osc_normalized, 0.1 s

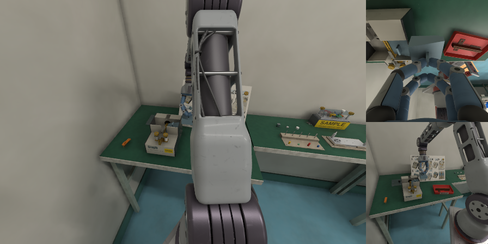R 632 -360 994, -22 39 -90, -87 -50 -1, 0, tips 18 -6 146, 18 10 146, -18 5 145, -18 -5 146. Base. Head -50 37. Camera 270 123 1388, 51 -62 -60, -77 -64 0

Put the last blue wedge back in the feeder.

[0.122, 0.088, 0.057, 0.000, 0.000, 0.000, 1.00, 0.000, 0.000, 0.000, 0.000, 0.000, 0.000, 0.000, 0.000, 0.000, 0.000, 0.000, 0.000, 0.000, 0.000, 0.000, 0.000, 0.000]
